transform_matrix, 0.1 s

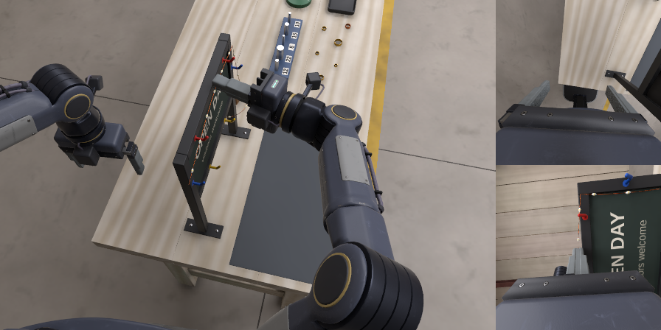R 566 -139 347, 34 94 0, 0 0 -100, 0. L 440 71 219, 0 0 -100, 0 -100 0, 110. Camera 104 -269 924, 46 9 -88, 15 -99 -2
right matrix: 0.940 -0.001 0.340 0.566 -0.340 0.000 0.940 -0.139 -0.001 -1.000 -0.001 0.347; gripper: 0.000
left matrix: 1.000 0.000 -0.002 0.440 0.000 -1.000 0.001 0.071 -0.002 -0.001 -1.000 0.219; gripper: 0.110

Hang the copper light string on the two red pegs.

right matrix: 0.940 -0.001 0.340 0.566 -0.340 -0.001 0.940 -0.139 -0.001 -1.000 -0.001 0.335
left matrix: 1.000 0.000 -0.001 0.440 0.000 -1.000 0.000 0.071 -0.001 0.000 -1.000 0.219
